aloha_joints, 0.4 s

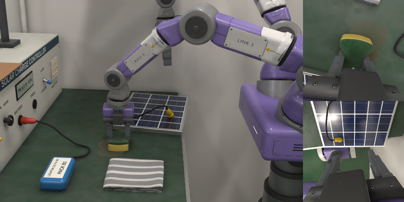R joints 14 19 7 108 -27 58 5, 408 -280 225, -7 0 -100, 6 -100 0, 70. L joints -23 75 -16 65 3 45 109, 557 -23 22, 1 -10 -99, 100 6 0, 43. Torso joints 235. Camera 422 1091 592, 3 -93 -36, -100 -4 2
[-0.397, 1.305, -0.283, 1.138, 0.046, 0.780, 1.911, 0.45, 0.246, 0.336, 0.115, 1.878, -0.474, 1.010, 0.090, 0.74, 0.235]

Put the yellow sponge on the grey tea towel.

[-0.296, 1.439, -0.281, 0.782, 0.048, 0.979, 1.856, 0.43, 0.245, 0.335, 0.116, 1.879, -0.474, 1.010, 0.092, 0.74, 0.235]
